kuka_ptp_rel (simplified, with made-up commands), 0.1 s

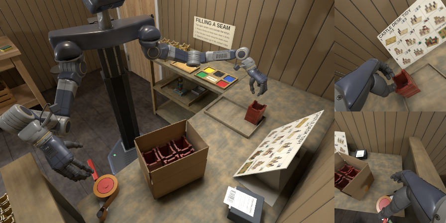R joints 32 64 -15 74 53 -107 14, 572 -260 303, -17 49 -86, 99 9 -14, 96, tips 15 -12 123, 21 106 124, 4 107 125, -13 107 122, -29 105 102. L joints 81 68 -52 56 67 -63 -24, 487 676 197, 16 4 -99, -94 -28 -16, 16, tips 15 -31 124, 24 -62 125, 6 -62 125, -10 -40 66, -22 -39 59. Torso joints 611. Base. Camera 1048 -147 862, -67 31 -67, 44 90 -3

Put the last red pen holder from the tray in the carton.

L: PTP_REL {A1 -0.08, A2 -1.69, A3 -0.11, A4 -0.54, A5 -0.47, A6 1.44, A7 -1.18}
L: GRIP(16.9)
